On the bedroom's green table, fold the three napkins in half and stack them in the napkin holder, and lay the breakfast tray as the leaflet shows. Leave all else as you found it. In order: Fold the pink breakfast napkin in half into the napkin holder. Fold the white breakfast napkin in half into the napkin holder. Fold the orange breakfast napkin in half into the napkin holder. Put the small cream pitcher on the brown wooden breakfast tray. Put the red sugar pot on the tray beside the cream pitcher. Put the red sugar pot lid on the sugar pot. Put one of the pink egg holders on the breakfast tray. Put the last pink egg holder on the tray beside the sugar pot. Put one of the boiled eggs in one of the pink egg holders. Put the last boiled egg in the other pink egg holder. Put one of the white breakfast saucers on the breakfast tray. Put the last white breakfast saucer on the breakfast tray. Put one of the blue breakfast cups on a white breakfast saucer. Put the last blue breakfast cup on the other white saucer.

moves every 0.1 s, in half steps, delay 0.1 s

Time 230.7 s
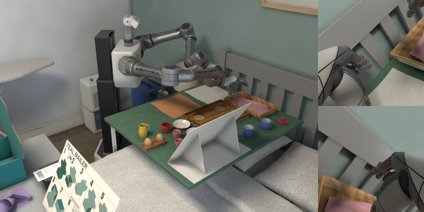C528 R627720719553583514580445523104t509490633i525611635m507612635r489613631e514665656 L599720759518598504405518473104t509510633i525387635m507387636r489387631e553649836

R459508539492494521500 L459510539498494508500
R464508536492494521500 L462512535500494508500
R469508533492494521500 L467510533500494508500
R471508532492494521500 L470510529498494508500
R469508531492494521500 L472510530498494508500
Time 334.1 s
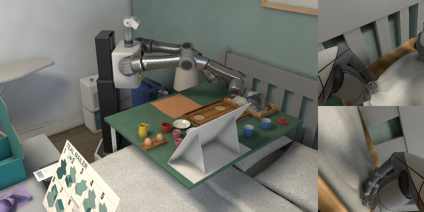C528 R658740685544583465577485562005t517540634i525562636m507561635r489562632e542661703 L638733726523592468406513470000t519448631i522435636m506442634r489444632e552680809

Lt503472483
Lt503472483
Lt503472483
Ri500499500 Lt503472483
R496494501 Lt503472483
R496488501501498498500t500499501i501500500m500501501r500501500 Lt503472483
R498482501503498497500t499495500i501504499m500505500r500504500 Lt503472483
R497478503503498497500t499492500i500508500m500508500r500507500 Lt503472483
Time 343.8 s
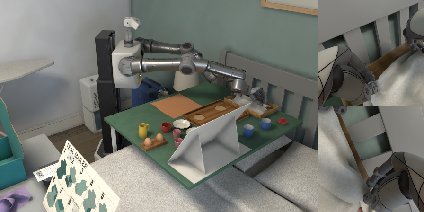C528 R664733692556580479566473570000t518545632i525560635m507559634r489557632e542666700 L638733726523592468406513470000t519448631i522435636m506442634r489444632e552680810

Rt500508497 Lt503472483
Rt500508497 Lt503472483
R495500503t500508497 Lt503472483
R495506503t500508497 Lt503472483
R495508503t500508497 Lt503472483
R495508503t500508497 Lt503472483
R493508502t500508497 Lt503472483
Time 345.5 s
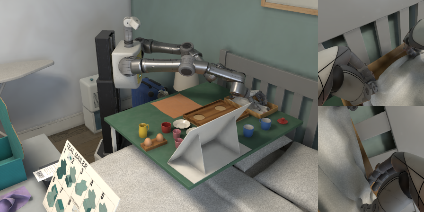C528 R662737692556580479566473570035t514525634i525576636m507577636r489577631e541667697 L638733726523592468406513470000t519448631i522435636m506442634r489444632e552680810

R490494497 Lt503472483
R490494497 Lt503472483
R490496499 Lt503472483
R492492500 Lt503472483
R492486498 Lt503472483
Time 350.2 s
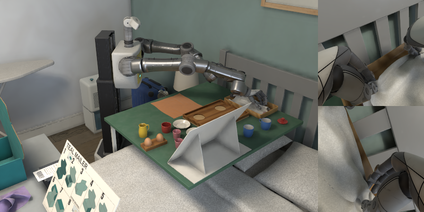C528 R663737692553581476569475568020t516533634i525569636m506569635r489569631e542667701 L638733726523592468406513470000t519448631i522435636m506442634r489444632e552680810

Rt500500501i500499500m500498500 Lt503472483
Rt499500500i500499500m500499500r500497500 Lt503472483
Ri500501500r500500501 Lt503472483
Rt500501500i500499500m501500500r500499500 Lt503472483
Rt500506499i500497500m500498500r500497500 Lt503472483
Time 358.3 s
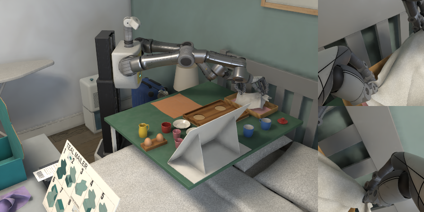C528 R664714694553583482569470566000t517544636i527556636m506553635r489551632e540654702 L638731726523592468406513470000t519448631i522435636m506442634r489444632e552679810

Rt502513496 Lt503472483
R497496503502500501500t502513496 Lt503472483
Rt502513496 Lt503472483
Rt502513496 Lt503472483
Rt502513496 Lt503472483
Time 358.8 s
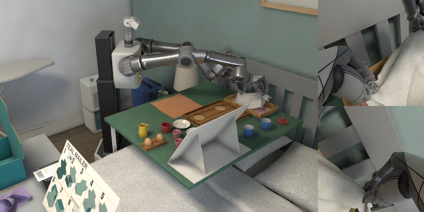C528 R664714694553583482569470565000t517544636i527556636m506553635r489551632e540655703 L638730726523592468406513470000t519448631i522435636m506442634r489444632e552679810

Rt502513496 Lt503472483
Rt502513496 Lt503472483
Rt502513496 Lt503472483
Rt502513496 Lt503472483
Rt502513496 Lt503472483
Rt502513496 L497496503t503472483
R494494500t502513496 L495492503502500499500t503472483
R492492500504500499500t502513496 L495484503t503472483
R490490497508502500500t502513496 L492476500505498497500t503472483
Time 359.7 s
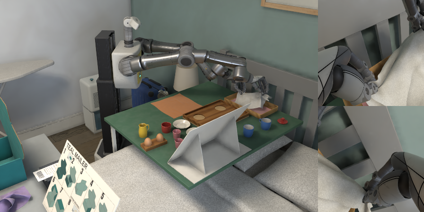C528 R664713693553583483569469565000t517544636i527556636m506553635r489551632e540654702 L638730726524592469406514470000t519448631i522435636m506442634r489444632e552678810

R488488497511502499500t502513496 L490466499510498494500t503472483
R487484495515502500500t502513496 L488454499514496493500t503472483
R484480492519504499500t502513496 L485446500515496491500t503472483
R481480493519506499500t502513496 L482446499517498492500t503472483e486466474
R479482494519506499500t502514496 L482448499517498492500t503472483
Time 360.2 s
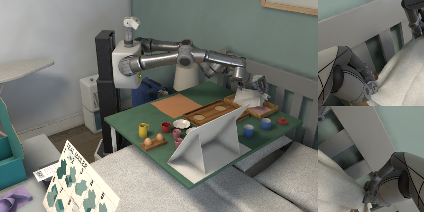C528 R662710692553584492571461558000t517544636i527556636m506553635r489551632e537651696 L636719726530593479407523470000t519448631i522435636m506442634r489444632e550670806

R476484496521506497500t502514496 L478452498515498491500t503472483
R474486495521508497500t502514496 L476462498516500494500t503472483
R474488497519510497500t502513495 L475468500516502494500t503472483
R473488499519510497500t502513495m500498499 L473470499514502493500t503472483
R473488499519510497500t502514496 L473470501514502493500t503472483
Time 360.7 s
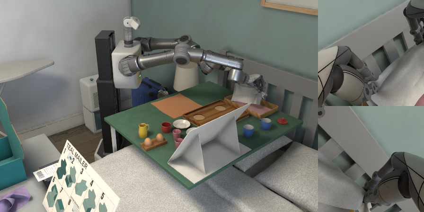C528 R656707691555583504574449544000t517544636i527556636m506552635r489551632e530645685 L631709725536593493409533474000t519448631i522435636m506442634r489444632e548663803

R473490499519510497500t502514496 L471470499514502493500t503472483
R471490501519510497500t502514495 L471472499514502495500t503472483
R470492504518510496500t502514495 L470472503514502495500t503472483
R465492516517510498500t502514495 L465472514514502495500t503472483
R462494527515510498500t502514496 L464476528511502497500t503472483e501468521
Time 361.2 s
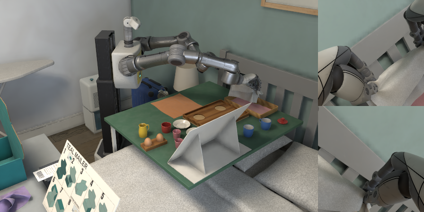C528 R649705691558580512576441527000t517544636i527556636m506552635r489551632e521644672 L624701725541591504411541480000t519448631i522435636m506442634r489444632e547656804

R461494537511506499500t502514496 L463480538508502500500t503472483
R462498544506504500500t502514496 L466488545t503472483
R465500549t502514496 L467492547501500504500t503472483
R467502547500502500500t502514496 L471496548t503472483
R469502548t502514495 L471496548501500504500t503472483
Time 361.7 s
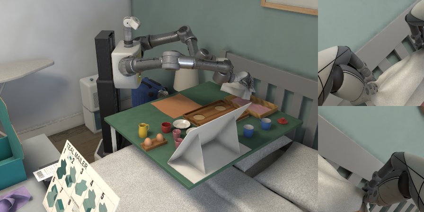C528 R640704701560579514577439519000t517544636i527556636m506552635r489551632e514650661 L615698736542591507411542484000t519448631i522435636m506442634r489444632e549649816

R468502550t502514495 L469496548t503472483e505482545
R468500550500502500500t502513495 L468496550499498504500t503472483
R468500550t502514496 L470496550498498506500t503472483
R468502550t502514496 L471496548t503472483
R468502550t502514496 L471498548501500504500t503472483
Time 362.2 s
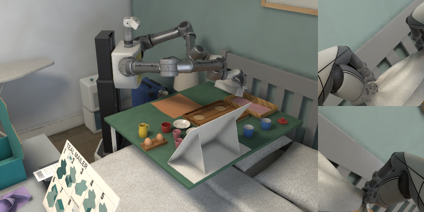C528 R632705714560579513577439517000t517544636i527556636m506551635r489551632e512657657 L607697748539592507410540483000t519448631i522435636m506442634r489444632e550644829

R469504548499500502500t502514496 L473500549500498506500t503472483
R471506548498498506500t502514496 L475502549498496508500t503472483e501492544
R473510549498496508500t502514496 L475506549498496508500t503472483e500492539
R475512549497496510500t502513495 L475508549500494508500t503472483
R477516550496494514500t502513495 L477512550499492510500t503472483
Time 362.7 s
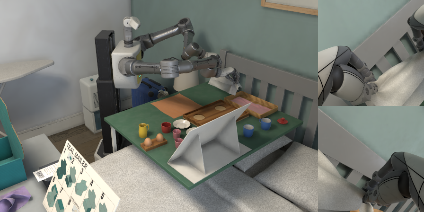C528 R624707726556582513579442519000t517545636i527556636m506552635r489551632e514656658 L600698760535594507408535481000t519448631i522435636m506442634r489444632e550642841

R479516548496492515500t502513495 L481516549497492512500t503472483
R479518548495490517500t502514496 L483518549496492514500t503472483
R479518548495490519500t502514496i497491497 L481518549498492514500t503472483
R480518546493490517500t502514496 L481516549499492512500t503472483e497502536
R478516544494492515500t502514496 L482516547497492512500t503472483
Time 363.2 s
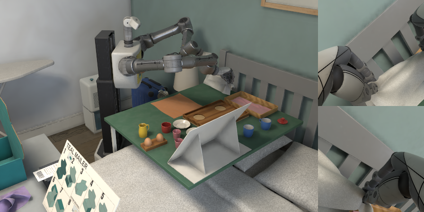C528 R618713739543590513585456528000t517544636i527556636m506551635r489551632e519650666 L595703773524597506407525474000t519448631i522435636m506442634r489444632e550643852

R482514539496492515500t502514496 L484514539497492510500t503472483
R486510529497494512500t502514496 L488510530498494508500t503472483
R491508520498496508500t502513496 L491506518500496506500t503472483
R493506511t502513495 L493502511t503472483
Rt502513495 Lt503472483
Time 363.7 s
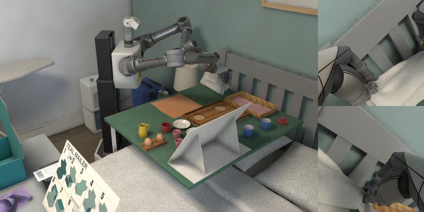C528 R615717746532594512588466534000t517545636i527556636m506552635r489551632e522647671 L591707781517598506407518469000t519448631i522435636m506442634r489444632e550644858

Rt502513496 Lt503472483
R497498503t502514496 Lt503472483
Rt502514496 Lt503472483
Rt502514496 Lt503472483
Rt502513496 Lt503472483
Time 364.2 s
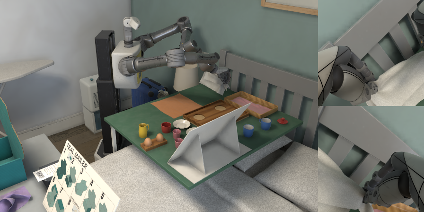C528 R615717747532594512588466534000t517545636i527556636m506552635r489551632e522647671 L591707781517598506407518469000t519448631i522435636m506442634r489444632e550644858

Rt502513496 L498500499t503472483
R498500499t502513496 Lt503472483
Rt502513496 Lt503472483
Rt502513496 L499498502t503472483
Rt502513496 Lt503472483
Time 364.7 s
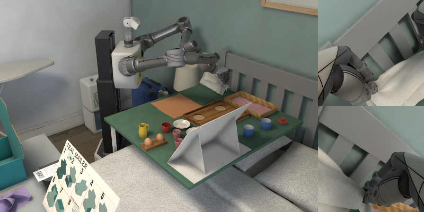C528 R615717746532594512588466534000t517545636i527556636m506552635r489551632e522647671 L591707781517598506407518469000t519448631i522435636m506442634r489444632e550644858

Rt502513496 Lt503472483
Rt502513496 Lt503472483
Rt502513496 Lt503472483
Rt502513496 Lt503472483
R496500501t502513496 L496500501t503472483
R494502500t502513496 L494504498498500501500t503472483
R490506497500498500500t502513496 L491510496t503472483
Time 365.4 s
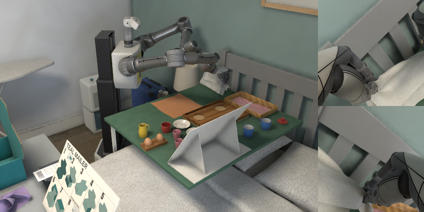C528 R614718746532594512588466534000t517545636i527556636m506552635r489551632e522648671 L591707781516598506407517469000t519448631i522435636m506442634r489444632e550644858

R487510495t502513496 L487516495498500501500t503472483
R484514492501498502500t502513496 L481520493499500502500t503472483
R478514488t502513496 L476522490499498504500t503472483
R477514486t502513496 L474522487t503472483
R474516487500498500500t502513496 L475520485t503472483
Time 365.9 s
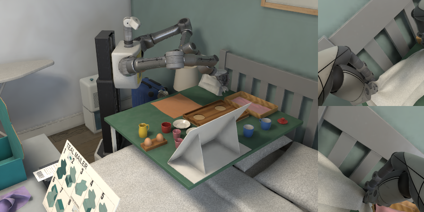C528 R611721744531594513587466535000t517545636i527556636m506552635r489551632e519650667 L587712778514599504407515468000t519448631i522435636m506442634r489444632e551647855

R473518485499498502500t502513496 L475520485499500502500t503472483
R473516487t502513496 L474520487499498504500t503472483e505508481
R474514487t502513496 L473520487t503472483e505506481
R474516487498498501500t502513496 L473520487499500502500t503472483
R473516485t502513496 L474520487499500502500t503472483
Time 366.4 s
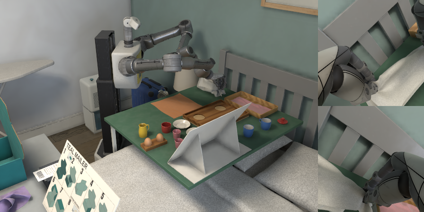C528 R604726740530594513587467536000t517545636i527556636m506552635r489551632e516652662 L580718774512599504407513467000t519448631i522435636m506442634r489444632e553649850

R475514485t502513496 L474520487499498504500t503472483
R474514487499498502500t502513496 L474520487t503472483
R474514487t502513496 L474522487498500501500t503472483
R474514487t502513496 L474522487497500503500t503472483
R476514488499498502500t502513496 L474520487t503472483
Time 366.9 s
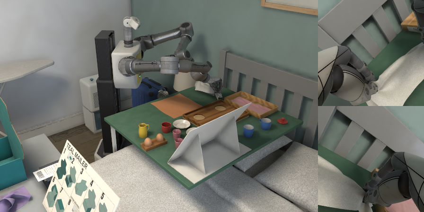C528 R598730735529595513587468537000t517545636i527556636m506552635r489551632e511654657 L574725770510599503406511466000t519448631i522435636m506442634r489444632e554653845

R474512487t502513496 L474520487499500502500t503472483
R474514487t502513496 L474522487499500502500t503472483
R474514487499500502500t502513496 L476522488499500504500t503472483
R476512488499498502500t502513496 L476522488t503472483
R476510488498498501500t502513496 L476520488499500504500t503472483
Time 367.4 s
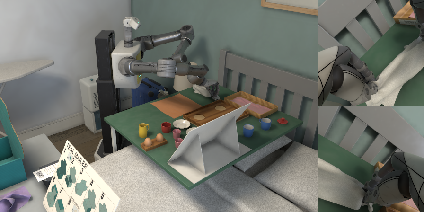C528 R592734731528595513587469538000t517545636i527556636m506552635r489551632e507656653 L567731766507600502406508466000t519448631i522435636m506442634r489444632e555657839

R474510487498498501500t502513496 L474520487t503472483e502512478
R476510488t502513496 L476518488497500503500t503472483e501510482
R478510490499498502500t502513496 L480516491t503472483
R485506494t502513496 L485512494499500502500t503472483
R490502497t502513496 L490508497t503472483
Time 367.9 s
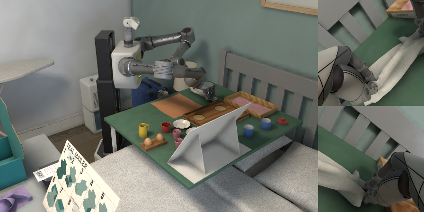C528 R586737727527596512587471540000t517545636i527556636m506552635r489551632e503656650 L562736762505600501406505466000t519448631i522435636m506442634r489444632e556660835

R494500498t502513496 Lt503472483
Rt502513496 L496500501t503472483
Rt502513496 Lt503472483
Rt502513496 L498498501t503472483
Rt502513496 Lt503472483
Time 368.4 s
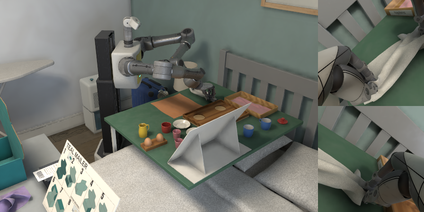C528 R585738727526596512587471540000t517545636i527556636m506552635r489551632e503656650 L561737762505600501406505466000t519448631i522435636m506442634r489444632e556660834

Rt502513496 Lt503472483
R496498501t502513496 L498498501t503472483
R494498500t502513496 L496498499t503472483
R492498498t502513496 L491498496t503472483
R489498495t502513496 L487500495t503472483
R484498490t502513496 L484500492t503472483
R481498487t502513496 L482498491t503472483
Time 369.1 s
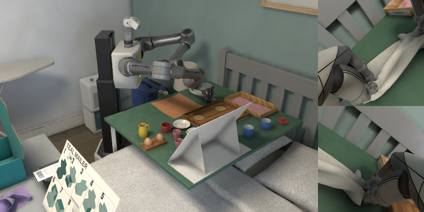C528 R583738725527596512587471540000t517545636i527556636m506552635r489551632e500656648 L559737760505600501406505466000t519448631i522435636m506442634r489444632e555661832

R480498489t502513496 L480498491t503472483
R480498489t502513496 L480500491t503472483
R484500490t502513496 L484500492t503472483e496494482
R487500493t502513496 L487500493t503472483e495482486
R491498496t502513496 L491498496t503472483e493478486
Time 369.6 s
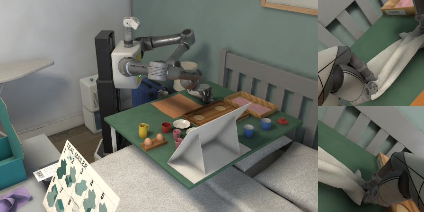C528 R579738722527596512587471540000t517545636i527556636m506552635r489551632e496656646 L555737758505600501406505466000t519448631i522435636m506442634r489444632e554659827

R492498498t502513496 L492498498t503472483e494480490
Rt502513496 Lt503472483e496488493
Rt502513496 Lt503472483
Rt502513496 Lt503472483
Rt502513496 Lt503472483
Rt502513496 Lt503472484
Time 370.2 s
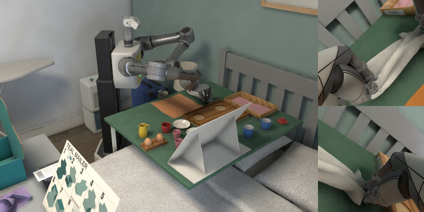C528 R578738721526596512587471540000t517545636i527556636m506552635r489551632e495656645 L554737757505600501406505466000t519448631i522435636m506442634r489444632e553656826

Rt501508497i497494498m500502500r500503500 Lt501481490i500519492m500506497r500498500
Rt500499498i498502499m501508500r500508500 Lt499500499i502508497m500499500r500494500
Rt499493499i499509500m500510501r500510500 Lt497514503i502501499m500494501r500492500
Rt499492499i499512500m500510501r500508500 Lt497516504i501500500m500493502r500493500
Rt499492499i499507499r500507500 Lt497516503m500494501
Rt499497500i500501499m500503500 Lt499506501m500498500
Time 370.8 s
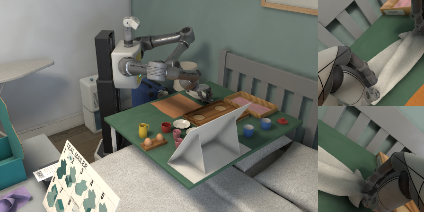C528 R578738721526596512587471540012t516537634i525567636m506563635r489563631e495656645 L554737757505600501406505466012t516464634i525436635m506435636r489435631e553656826

Lt500501500
Rt500498500i500501500m500503500r500503500 Lt500499500i500498500m500499500r500499500
Rt499495500i500505500m500506500r500506500 Lt500503500i500495500m500496500r500495500
Lt499505500i500494500m500495500r500494500
hold
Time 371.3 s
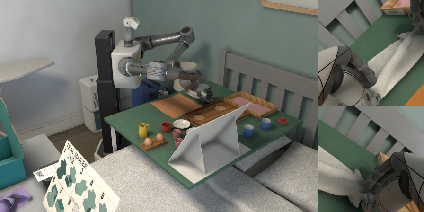C528 R578738721526596512587471540021t515532634i525569635m506569635r489570631e495656645 L554737757505600501406505466020t516468635i525431636m506431635r489430631e553656826

Lt500502500
Rt500499500
Rt500499500i500501500m500501500r500501500 Lm500499500
Rt499495500i500505500m500505500r500505500 Lt499504500i500496500m500496500r500496500
Rt499495500i500505500m500505500r500505500 Lt499505500i500495500m500495500r500495500
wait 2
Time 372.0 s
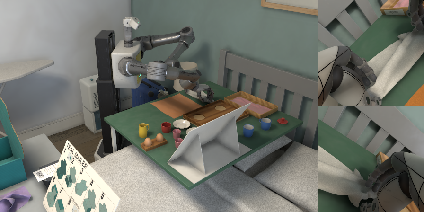C528 R578738721526596512587471540033t515526634i525575635m506575635r489576631e495656645 L554737757505600501406505466033t514474635i525425636m506424635r489424632e553656826

hold
R498496501t500499500i500501500m500501500r500501500 L498496501
R496484501t499497500i500503500m500503500r500503500 L498486501t500503500i500497500m500497500r500497500
R494472500e495476505 L498474501
R494466500 L497468503
R494468498 L499466504
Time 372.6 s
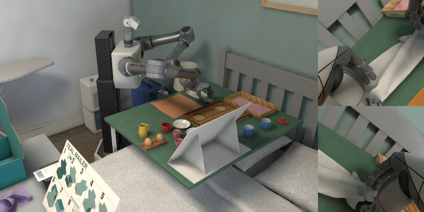C528 R578733721527596512587471540039t514523634i525578635m506578635r489579631e493652645 L554733757505600501406505466039t514477634i525422636m506422635r489421632e553653827

R494468498 L499466502
R494466498t500499500i500501500m500501500r500501500 L499466502
R496460499501502498500t499496500i500505500m500505500r500504500 L497462503501500498500t499504500i500496500m500496500r500496500
R496456499t500499500i500501500m500501500r500501500 L495456503502500494500t500501500i500499500m500499500r500499500e484454498
R496454499501502498500t499497500i500503500m500503500r500503500 L495452505502500494500t500503500i500497500m500497500r500497500e480450497
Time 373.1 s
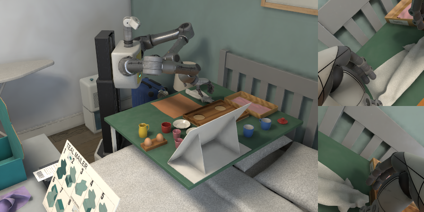C528 R577724720527595512587470539044t514521634i525581635m506581635r488582631e488647645 L554724757506600502406507466044t514479635i525419636m506419635r489418632e551645828

R498452499501502496500t500499500i500501500m500501500r500501500 L497450503503500495500t500500499i500500499m501500500r500500499e482456499
R500452500503502497500t499495500i500504500m500505500r500505500 L497452505503500495500t499504500i500496500m500496500r500496500e478452498
R500452500503502497500t499493500i500507500m500507500r500507500 L497452503502500494500t499507500i500493500m500493500r500494500e470442496
R498452499t498490500i500510500m500509500r500510500 L495452503502500494500t498510500i500490500m500491500r500491500e473448499
R496454499501502498500t498489499i500511500m500510500r500510500 L495454505502500494500t498510500i500490500m500490500r500490500
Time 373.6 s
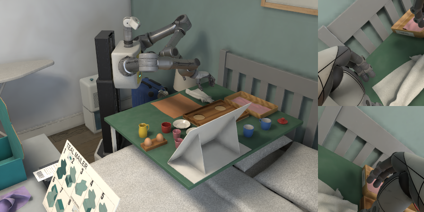C528 R577711719530594513587467537059t512513634i525589635m506589635r488589632e483642645 L553711758512599504407512466058t513486634i525412635m507412635r489412631e544631827

R498472501501502498500t498489499i500511500m500511500r500511500 L497472505t498511500i500490500m500489500r500489500
Rt498489500i500510500m500511500r500511500 Lt498511500i500489500m500489500r500489500
Rt498489500i500510500m500511500r500511500 L500498500t498511499i500489500m500489500r500489500
R499498502t498490500i500510500m500511500r500510500 Lt498510499i500490500m500490500r500489500
Rt499491499i499506500m500510500r500509500 L498498501t498510499i500490500m500489500r500491500
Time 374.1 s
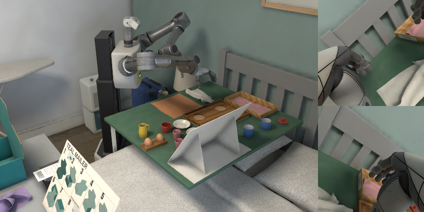C528 R577708719531594513587466536095t510495634i525607635m506607636r488607632e482642645 L553707758513599504407514466093t510503634i525394636m507395636r489394632e543629828

Ri499505500 Lr500493500
Ri500503499
Rt500503500i500497500m500499499r500499500 Lt501496501i500504501m500502500r500502500
R499502502t501507501i500493501m500495500r500495500 L498502501t501492501i500508501m500506500r500507500
R501506504t501509501i500490501m500492500r500492500 L499506502t502490501i500511501m500509500r500509500
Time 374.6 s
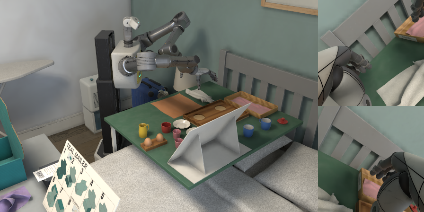C528 R577708719531594513587466536099t509494634i525607635m506611635r488611632e482642645 L553708758513599504407514466098t509505634i525393636m507390636r489391632e543629828

R505512505497498503500t502510500i500490500m500490500r500490500 L499512504499500502500t502490500i500510500m500510500r500510500
R506518508497498505500t502510500i500490500m500489500r500490500 L499518504t501491500i500510500m500510500r500510500
R510524509496498507500t502509500i500491500m500489500r500490500 L501526504499498504500t501491500i500510500m500511500r500511500
R512530509496496507500t501509500i500490500m500489500r500490500 L501532504499498504500t501491500i500510500m500511500r500511500
R514534510496496507500t502510500i500490500m500489500r500489500e539500518 L503534505499498504500t501491500i500510500m500511500r500511500
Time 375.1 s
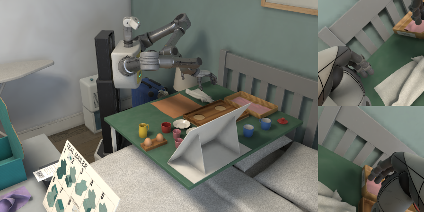C528 R579714720526596511588472539067t512509634i525591636m506593635r488594632e488642647 L553714759510599504407511466065t512490634i525410636m507407636r489408632e545633827

R514534510496496509500t502510500i500490500m500489500r500489500 L503534505498498506500t501492500i500505500m500511500r500510500
R514532510496496509500t502510500i500490500m500489500r500489500 L500536506497498505500t501493500i500504500m500505500r500505500
R514532510496496507500t502509500i500490500m500489500r500489500 L501536504497498503500t500498500i500503500m500504500r500503500
R514534510496498507500t501509500m500493500r500494500 L501534504499498504500t500497500
R514534510496498507500t501504500i500495500m500495500r500494499 L501534504499498504500t500493499i500506499m500504499
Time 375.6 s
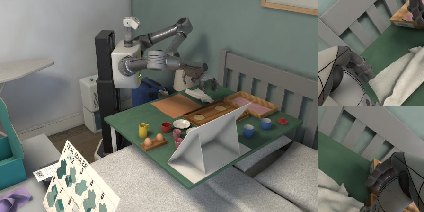C528 R584724722518598508588481543036t514524634i525575636m506576635r488577632e497643651 L554724759506600503407507464048t513482634i525418636m507418636r489417632e548640827

R514534510496496509500t500503500m500496500r500496500 L501534504499498504500t500499500i500501500m500501500
R512532509496496509500t500499500m500499500 L501534504497498503500
R510526509497498505500t500505499i500496499m500499499 L501528504497498503500t500502500i500498500m500499500
R508520508497498503500t500501500i500500499m500499500 L499522504499498504500
R505514505497498503500i500500499m500499500 L499512504e502508499
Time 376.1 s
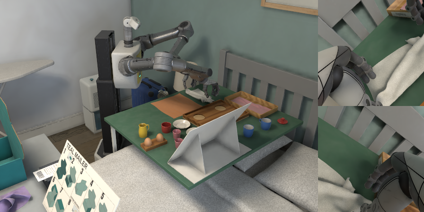C528 R587732724510599505588488546027t515528634i525571635m506573635r488574632e505647655 L555732760502600502408503462045t514480634i525419635m507419635r489417632e551646827

R501508504t500504500i500499500m500499500 L499508502e501504498
R499502504t500507498i500496499m500498499
Rt500507498
Rt499497501i500503501m500501501
hold
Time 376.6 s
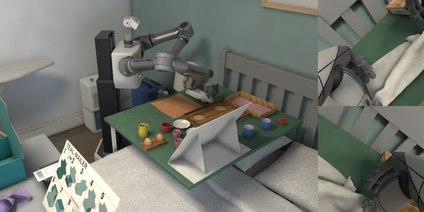C528 R587733724510599505588489546021t516533633i525569634m506572635r488573632e506647655 L555733760502600502408502462045t514480634i525419635m507419635r489417632e551646827

hold
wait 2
R498500501 L497500503t500499500i500501500m500501500r500501500
R498504501 L498504501498500501500
R497510503499500502500 L496510501
R497514503e513504507 L496514501
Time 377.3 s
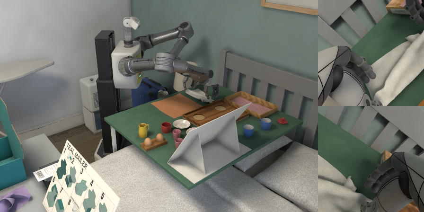C528 R587734724509599505588489546028t515529635i525573636m506573636r488573632e506648655 L555734760501600501408502462044t514479634i525419635m507419635r489418632e551647827

R499516504 L494516498499500502500
R499514504500500500500 L494516498
R497516503499500502500 L496516501
R498516501 L496514501
R498512501 L498510501498500501500
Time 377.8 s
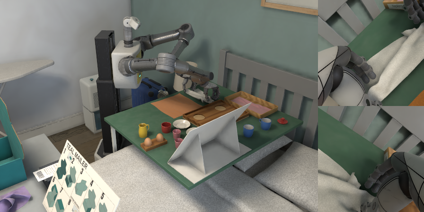C528 R587739724508600505588491547028t515529635i525573636m506573636r488573632e508649657 L554739759500600501408501462043t514479634i525419635m507419635r489418632e552651826

R498506501 L498506501
L498502501
hold
Lt500499500i500502500m500501500r500502500
Lt500498500i500501500m499500500r500504500
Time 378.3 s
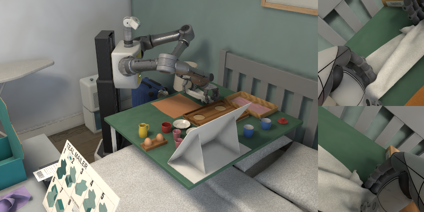C528 R587740724508600505588491547028t515529635i525573636m506573636r488573632e509650657 L553740759500600500408500462043t514479634i525420635m507420635r489419632e552652826

Lt500494499i500503500m500501500
Lt500498500m500503500
Lt500498500m500501500
Lt500493499i500504499m500502500
Lt500499500i500502500m500502500r500502500
